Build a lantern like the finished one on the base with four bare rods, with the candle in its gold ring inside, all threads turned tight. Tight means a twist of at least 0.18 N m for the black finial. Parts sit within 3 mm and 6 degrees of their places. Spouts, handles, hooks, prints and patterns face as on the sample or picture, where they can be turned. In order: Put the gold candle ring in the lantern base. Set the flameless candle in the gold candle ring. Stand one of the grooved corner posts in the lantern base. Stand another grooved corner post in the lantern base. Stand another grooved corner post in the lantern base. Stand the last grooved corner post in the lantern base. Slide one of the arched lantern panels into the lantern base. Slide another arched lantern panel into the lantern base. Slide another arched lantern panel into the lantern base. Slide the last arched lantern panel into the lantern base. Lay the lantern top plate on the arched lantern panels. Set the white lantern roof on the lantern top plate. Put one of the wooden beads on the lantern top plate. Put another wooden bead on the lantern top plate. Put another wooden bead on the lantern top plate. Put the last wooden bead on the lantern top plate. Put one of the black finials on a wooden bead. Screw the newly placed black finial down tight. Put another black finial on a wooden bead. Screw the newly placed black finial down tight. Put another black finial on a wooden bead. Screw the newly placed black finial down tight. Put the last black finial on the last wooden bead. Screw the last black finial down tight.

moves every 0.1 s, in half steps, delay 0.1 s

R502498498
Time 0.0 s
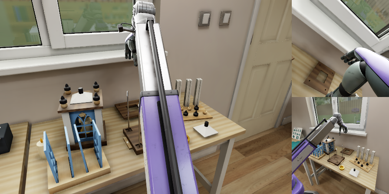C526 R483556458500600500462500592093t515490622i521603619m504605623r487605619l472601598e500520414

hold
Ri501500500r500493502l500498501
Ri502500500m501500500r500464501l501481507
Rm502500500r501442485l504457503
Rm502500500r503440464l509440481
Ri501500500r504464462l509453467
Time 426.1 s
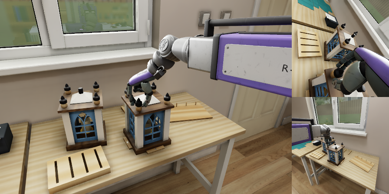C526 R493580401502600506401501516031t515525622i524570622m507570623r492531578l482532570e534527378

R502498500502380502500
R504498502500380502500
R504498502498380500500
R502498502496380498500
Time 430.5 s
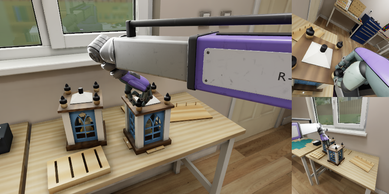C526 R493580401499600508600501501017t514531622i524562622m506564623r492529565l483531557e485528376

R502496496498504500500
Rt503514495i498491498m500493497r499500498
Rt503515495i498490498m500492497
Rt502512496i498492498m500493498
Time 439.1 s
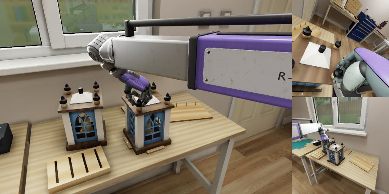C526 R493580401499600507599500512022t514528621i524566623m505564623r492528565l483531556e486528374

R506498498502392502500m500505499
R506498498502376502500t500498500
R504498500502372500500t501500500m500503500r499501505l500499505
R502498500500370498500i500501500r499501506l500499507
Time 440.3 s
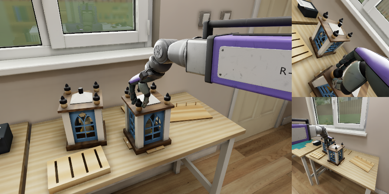C526 R494580401503600502421501562030t515525622i524570623m506570623r491531578l482532570e530527364

R502496500506372500500
R502496500506372502500
R502496500502372504500
R504498500500372502500
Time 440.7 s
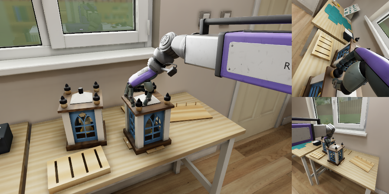C526 R494580401498600509404501470030t515525622i524570623m506570623r491531578l482532570e532527386

R504498500498370502500
R504498502496402500500
R502496502496448500500
hold
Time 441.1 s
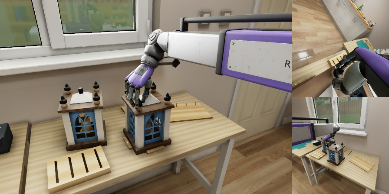C526 R494580401493600506443501418030t515525622i524570623m506570623r491531578l482532570e523527402

hold
hold
Rt500501500i500497500m500498500
R502498498t500504500i500494500m500496500
R502498498500502500500m500496500
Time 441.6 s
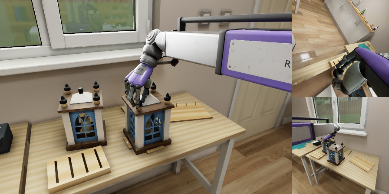C526 R494580401493600505443500418026t515526622i524567623m506568623r491531578l482532570e523527402

Rt500504500i500494499m500496500
R502498498500504500500t500504500i500499499m500496500
R502498500500510500500i499499500m500495500
R502498500500522500500i499498500m500499500
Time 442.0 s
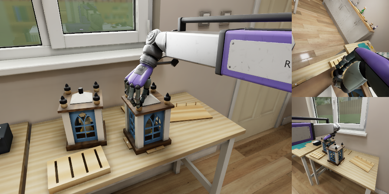C526 R494580401493600505440500420020t515530622i524565623m506564623r491531578l482532570e523527401

R502498498500538500500t501508497i499494499m500497498r500499497l501500498
R502500498500564500500t502512496i499491498m500495497r501499496l501499496
R502498498500588500500i499492498r501499496l502499496
R502498498498604500500t503513496m499495498r500499496l502499496
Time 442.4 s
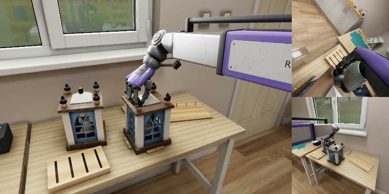C526 R493580401497600507414501449018t514531621i524564623m507563622r492530575l483531566e530527393

R502498498498614500500t503514495i498492498m499494498r500499496l501500496
R502498498496618500500t504516494i498491498r500499496l501499496
R500498500496620502500i498490498r500499496l501499496
R502498500494620504500r500499496l501500496
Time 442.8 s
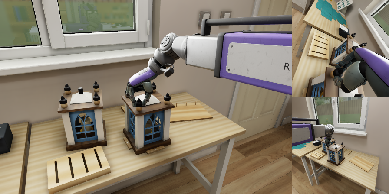C526 R494580401502600504403501525017t514531621i524564623m506563622r492529571l484530561e534527375

R502498500494618506500r500499496
R502498500496616506500r500499496l500500498
R502498500496614506500t503515495r500500496l500500498
R502498500498616508500
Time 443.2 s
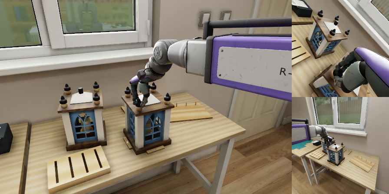C526 R494580401499600498450501586017t514531621i524564623m506563622r492528567l484530557e527527360

R502498500500620508500
R502498500502620506500r500500497
R502498500502620506500
R502498500504620504500
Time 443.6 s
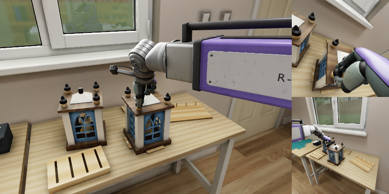C526 R494580401492600501528501596017t514531621i524564623m506563622r492528565l484531556e512528355

R502498500502620502500
R500498500500620498500
R500498500498620498500
R500498500498622496500
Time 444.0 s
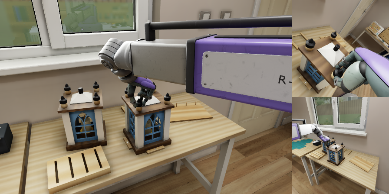C526 R493580401495600508589501546017t514531621i524563623m506562622r492528565l484531556e492528365

R500498502496616496500
R502496502494580496500
R502496502496536498500
hold
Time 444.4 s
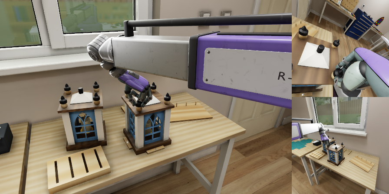C526 R493580401501600507600500493017t513531621i524563623m506563622r492528565l484531556e484528379

hold
R504498500500498500500t504513496i499492498m500496499
Rt502505499i500497500m500499500r500500499
R504498500500494500500t500499500i500501500m500501500r500500499
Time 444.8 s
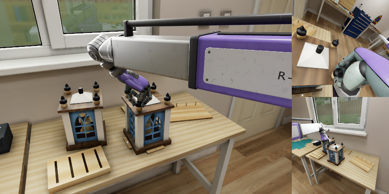C526 R493580401501600507600500493018t513530622i524563623m506563622r492528565l484531556e484528379

R502498500500488500500r499500500
R502498500502470500500i500501500m500501500r499500500
R502498498502450500500t500500499i500501500m500501500r500500499
R504498498502420502500t500498500i500503500m500503500r500500499
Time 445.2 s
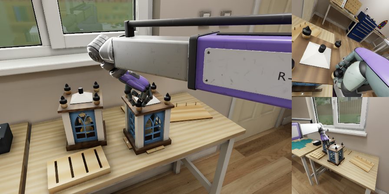C526 R493580401499600507599500512021t513529621i524565623m506565622r492528565l484531556e486528374

R506498498502394502500t501495500i500506500m500506500r500500503l500500502
R506498498502382502500i500505500m500506500l499500505
R504498500502378500500t501498500m501503500r500502506l499501510
R502498500500376498500t501500500m501500500r500501506l499501507
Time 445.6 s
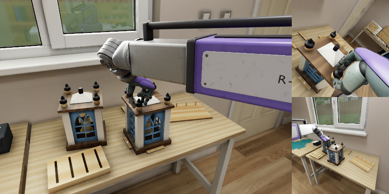C526 R494581401494600504564501576032t514524621i524571623m506571622r492529569l483531561e501528359

R502496500500376498500i500500499r500501505
R502496500500376496500i500499500r500501503l500500505
R502496500502378496500r499502504l500501506
R502498500502380494500r499501503l500501504
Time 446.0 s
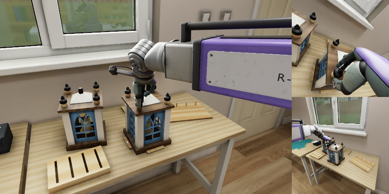C526 R493580401497600499485501599031t514525621i524570623m507570622r492530576l482531568e520527356

R502498502504382494500l500501502
R502496502506384494500r500500501l500501501
R502496500506384496500
R502496500506380498500
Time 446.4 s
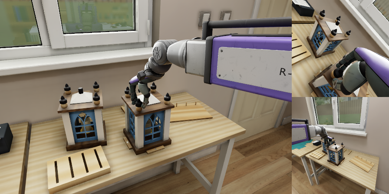C526 R494580401503600502419501559030t514525621i524570623m507570622r491531578l482532570e532527366

R502496500506382500500
R500496500504414502500
R500496500502458504500
hold
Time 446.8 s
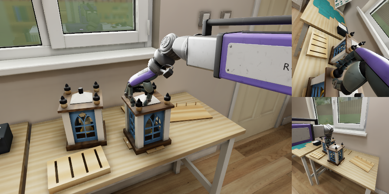C526 R493580401501600507400501506030t514525621i524570623m507570622r491531578l482533570e534527377

R504498500
hold
Rt501502501i500494500m500498501
Rt501504500i500492499m500496500
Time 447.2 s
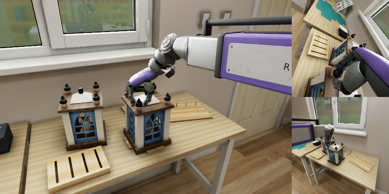C526 R494580401500600507400500504029t515525622i524568623m507570623r491531578l482533570e534527379

R502498500498502500500t500504500i500492499m500496500
Rt500505500i500498500m500495500
R502498498500502500500t500504500i499500500m500495500
R502498498500504500500t500499500m500495500
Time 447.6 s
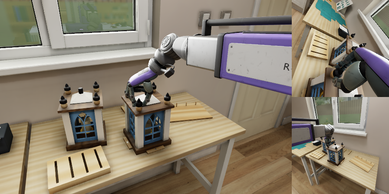C526 R493580401500600506400500505021t515529622i524565623m507564623r491531578l482533570e534527379

R502500498500512500500t500503499i499496499m500499499
R502500500498526500500t502514495i499491498m499494497r500499497l501499498
R502500500496546500500t503524491i499487497m499490495r500499496l502499496
R502498500496572502500t504525490i498487497m499488495r500499496
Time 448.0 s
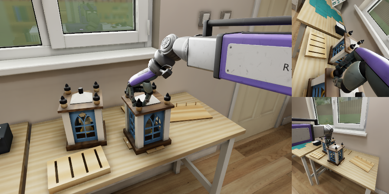C526 R493581401501600504403500522018t514531621i524563623m506563622r491530576l482532568e534527375

R502498500494594502500i498486496r500499496l502499496
R502498500494608504500t505526489i498485496m500488495r500499496l501499496
R502498500494614506500r500499496l501499496
R502500498496616508500i497485496r500499496l501499496
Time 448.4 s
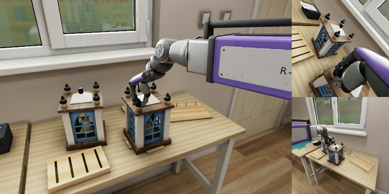C526 R494581401501600499432501573017t514531621i525563623m506562622r492529573l483531563e531527365

R502498498498608508500m499488495r500499496l501500496
R502498500502570506500i497486496r500499496
R502498500502530502500r500499496
Rt506527488r500500496l500501499
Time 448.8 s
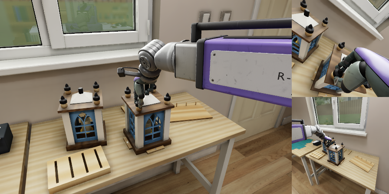C526 R494581401495600499484500599017t513531622i524562623m506562622r492528568l484530559e522528356

hold
R500498500
R500498500500518502500r500500497
R500498500500550504500
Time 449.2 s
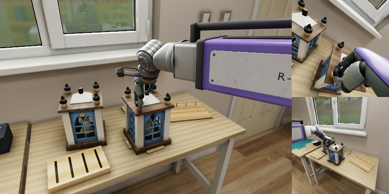C526 R494581401495600499489500599016t514531622i524562623m506562622r492528566l484531557e520528356

R500498498500572504500
R500498498500580504500
R500498500502564504500
R500498500502534502500
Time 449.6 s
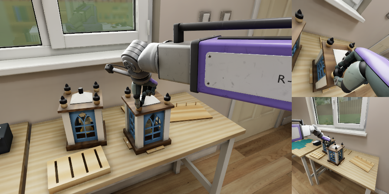C526 R493581401492600503535500593016t513531621i525562623m506562622r492528565l483531557e510528355

R502498500
Rt507526488r500501498
hold
R502498500500508500500
